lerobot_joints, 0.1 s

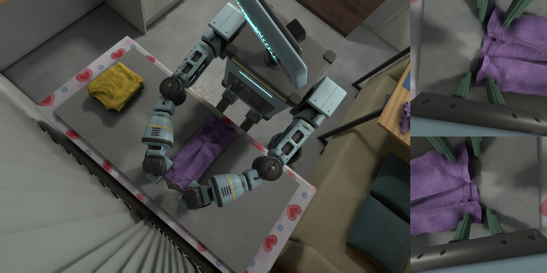R joints 96 3 -78 37 85 -87 -57, 621 -65 30, -9 16 -98, 100 1 -9, 34. L joints 98 4 -83 39 90 -84 -56, 621 59 30, -7 -17 -98, -100 0 7, 34. Torso joints 473. Base. Camera 708 37 1086, -32 -7 -95, -62 77 16
{"right_j1.pos": 96.4, "right_j2.pos": 3.3, "right_j3.pos": -78.3, "right_j4.pos": 37.4, "right_j5.pos": 84.9, "right_j6.pos": -87.0, "right_j7.pos": -57.3, "right_grip.pos": 31, "left_j1.pos": 97.9, "left_j2.pos": 4.0, "left_j3.pos": -83.4, "left_j4.pos": 39.0, "left_j5.pos": 90.0, "left_j6.pos": -83.9, "left_j7.pos": -55.8, "left_grip.pos": 31, "t1.pos": 472.6, "forward.pos": 0.0, "left.pos": 0.0, "turn_left.pos": 0.0}

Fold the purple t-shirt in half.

{"right_j1.pos": 96.3, "right_j2.pos": 3.1, "right_j3.pos": -78.3, "right_j4.pos": 37.0, "right_j5.pos": 84.9, "right_j6.pos": -86.9, "right_j7.pos": -57.5, "right_grip.pos": 31, "left_j1.pos": 97.7, "left_j2.pos": 3.9, "left_j3.pos": -83.4, "left_j4.pos": 38.6, "left_j5.pos": 89.8, "left_j6.pos": -83.7, "left_j7.pos": -56.0, "left_grip.pos": 31, "t1.pos": 472.2, "forward.pos": 0.1, "left.pos": -0.3, "turn_left.pos": 0.0}
